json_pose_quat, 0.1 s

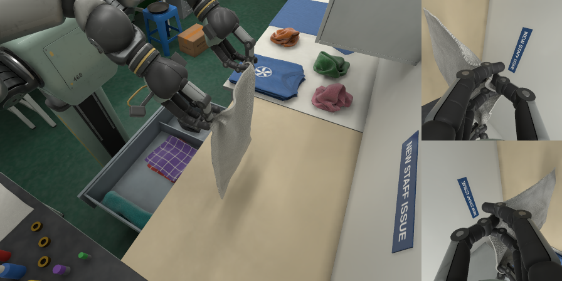R 665 -98 1246, 76 8 -65, -65 11 -75, 0, tips 0 4 139, 23 -6 141, 0 19 150, -23 -4 141. L 663 102 1241, 74 -9 -66, 67 10 74, 0, tips 0 5 144, 23 10 141, 0 -11 149, -23 10 141. Base. Camera 832 -359 1592, -32 49 -81, 87 49 -4
{"right": {"position": [0.665, -0.098, 1.246], "rotation": [0.335, -0.618, 0.665, -0.251], "gripper": 0.000, "thumb": [0.000, 0.004, 0.139], "index": [0.023, -0.006, 0.141], "middle": [0.000, 0.019, 0.150], "ring": [-0.023, -0.004, 0.141]}, "left": {"position": [0.663, 0.102, 1.241], "rotation": [0.330, 0.624, 0.665, 0.244], "gripper": 0.000, "thumb": [0.000, 0.005, 0.144], "index": [0.023, 0.010, 0.141], "middle": [0.000, -0.011, 0.149], "ring": [-0.023, 0.010, 0.141]}, "base": [0.000, 0.000, 0.000]}

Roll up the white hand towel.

{"right": {"thumb": [0.000, 0.014, 0.132], "middle": [0.000, -0.005, 0.141]}, "left": {"thumb": [0.000, -0.016, 0.130], "index": [0.023, 0.011, 0.140], "middle": [0.000, 0.011, 0.140], "ring": [-0.023, 0.011, 0.140]}}
